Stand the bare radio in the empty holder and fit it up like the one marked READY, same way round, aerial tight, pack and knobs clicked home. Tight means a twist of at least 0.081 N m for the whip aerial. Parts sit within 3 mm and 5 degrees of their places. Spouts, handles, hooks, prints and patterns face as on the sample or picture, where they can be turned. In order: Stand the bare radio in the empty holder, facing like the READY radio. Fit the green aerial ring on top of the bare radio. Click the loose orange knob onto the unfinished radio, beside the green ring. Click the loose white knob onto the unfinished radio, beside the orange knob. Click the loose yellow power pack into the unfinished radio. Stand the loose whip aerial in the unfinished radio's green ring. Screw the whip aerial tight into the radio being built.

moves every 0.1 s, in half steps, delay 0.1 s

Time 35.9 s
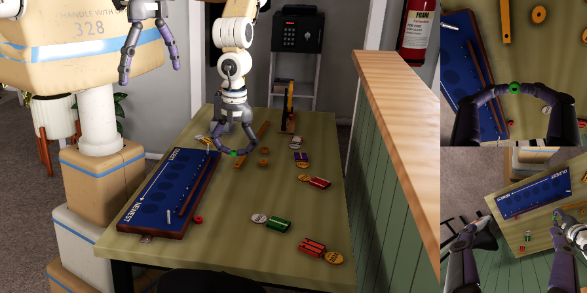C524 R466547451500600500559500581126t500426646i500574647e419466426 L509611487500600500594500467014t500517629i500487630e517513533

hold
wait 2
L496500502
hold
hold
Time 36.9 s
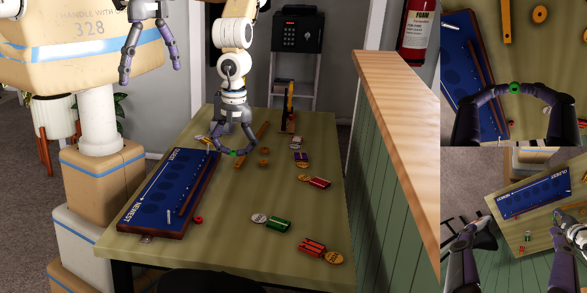C524 R467547452500600500559500581126t500426646i500574647e419466426 L509611487500600500594500467014t500517629i500487630e517513533

B489530507
B485538510
B482546511
B480552512
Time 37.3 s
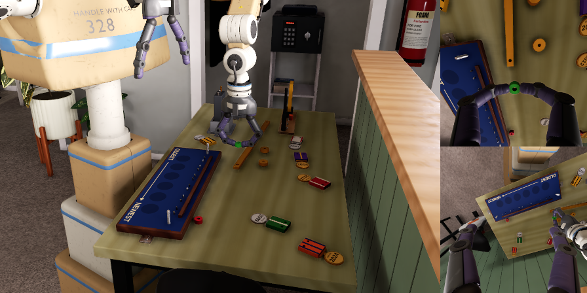C524 R472547467500600500557500582126t500426646i500574647e424466438 L514611503500600500595500469014t500517629i500487630e520513547

Lt500497500i500505498 B479556514
B478557514
B478556514
B479554513
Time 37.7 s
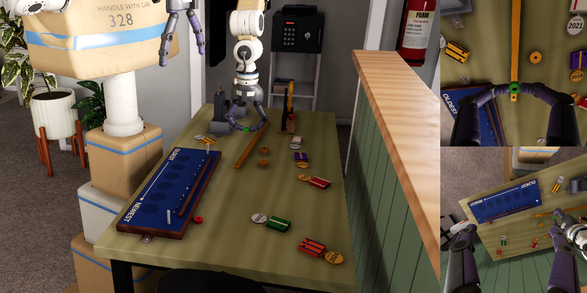C524 R480547493500600500554500584126t500426646i500574647e433466461 L521611531500600500596500473014t500517630i500487630e525513573

B481549512
B483544511
B486536509
B490525506
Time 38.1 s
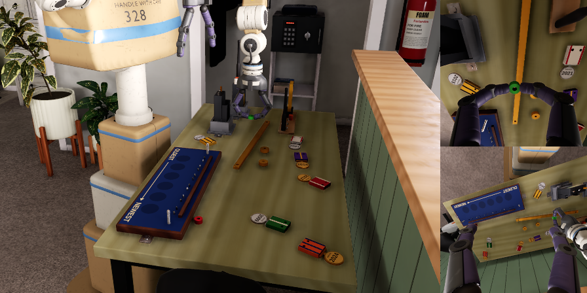C524 R487547516500600500551500586126t500426646i500574647e441466484 L526611555500600500597500476014t500517630i500487630e529513599

B494514504
hold
Lt500496498
hold
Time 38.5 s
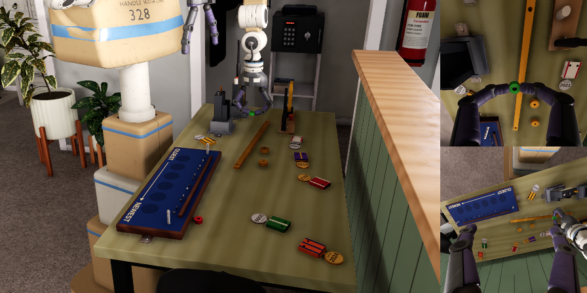C524 R488547522500600500550500587126t500426646i500574647e443467491 L527611562500600500597500477014t500517630i500487630e530514607

hold
hold
hold
hold
